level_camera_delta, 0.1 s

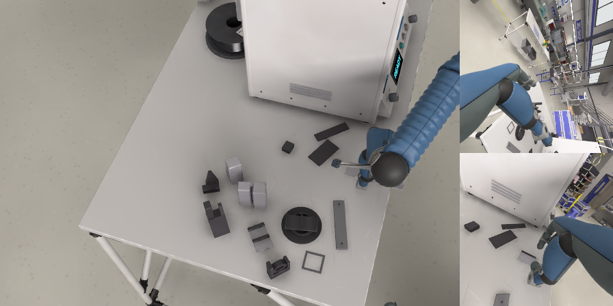R 278 1345 765, -9 99 7, 37 -3 93, 27, tips 29 38 176, 31 113 178, 10 70 120, -18 65 106. L 137 1063 239, -30 -3 95, 88 -40 26, 154, tips 26 17 196, 37 -167 198, 7 -168 200, -22 -169 194. Camera 2386, -7 85 53, 100 9 0

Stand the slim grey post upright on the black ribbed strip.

R500508500500500500501t500500500i500500500m500500500r500500500 L500500500500500500500
